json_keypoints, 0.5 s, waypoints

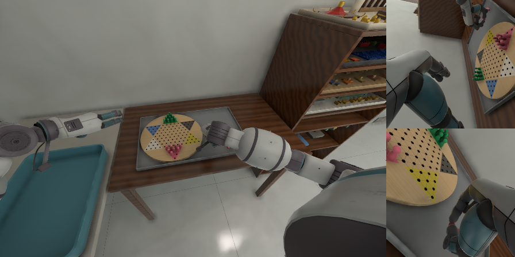R 590 -352 52, -2 -33 -94, 100 -9 1, 0, tips 24 44 132, 27 71 135, 9 54 85. L 731 112 266, 72 -24 -66, 12 97 -22, 119, tips 21 14 152, 30 -130 154, 6 -130 154. Base. Camera 188 -36 684, 62 -30 -72, -44 -90 0
{"right": {"points": [591.7, -312.0, 165.7, 579.6, -350.7, 52.3, 599.5, -352.6, 52.6], "thumb": [24.2, 43.9, 132.3], "index": [27.4, 71.2, 134.8], "middle": [8.9, 54.3, 84.5]}, "left": {"points": [644.6, 140.6, 345.1, 739.0, 179.6, 251.3, 722.2, 44.9, 281.4], "thumb": [21.4, 13.6, 151.9], "index": [29.9, -129.7, 153.6], "middle": [5.8, -130.2, 154.5]}, "base": [0.0, 0.0, 0.000]}

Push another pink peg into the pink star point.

{"right": {"points": [561.4, -272.5, 219.4, 590.0, -272.5, 102.4, 606.3, -283.6, 108.2], "thumb": [25.4, 51.8, 129.6], "index": [28.7, 63.1, 131.2], "middle": [8.9, 55.3, 78.9]}, "left": {"points": [644.1, 140.2, 344.8, 738.1, 179.9, 250.8, 722.3, 45.1, 281.1], "thumb": [21.4, 13.5, 151.9], "index": [29.9, -129.6, 153.6], "middle": [5.8, -130.1, 154.5]}, "base": [0.0, -0.2, 0.000]}
